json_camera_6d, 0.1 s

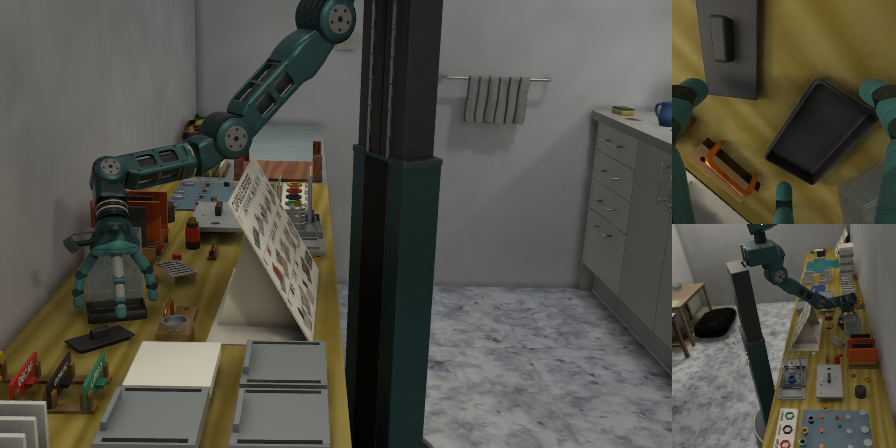R -413 146 1559, 2 99 12, -33 -11 94, 143, tips 0 -80 153, 69 40 153, -69 40 153. Base. Camera 620, 3 -96 -27
{"arm": {"position": [-0.413, 0.146, 1.559], "rotation": [-0.945, 0.060, -0.322, -0.327, -0.110, 0.939], "gripper": 0.143, "thumb": [0.000, -0.080, 0.153], "index": [0.069, 0.040, 0.153], "middle": [-0.069, 0.040, 0.153]}, "base": [0.000, 0.000, 0.000]}

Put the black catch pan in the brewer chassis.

{"arm": {"position": [-0.413, 0.162, 1.563], "rotation": [-0.944, 0.060, -0.326, -0.331, -0.110, 0.937], "gripper": 0.143, "thumb": [0.000, -0.079, 0.152], "index": [0.068, 0.040, 0.153], "middle": [-0.069, 0.040, 0.153]}, "base": [0.000, 0.000, 0.001]}
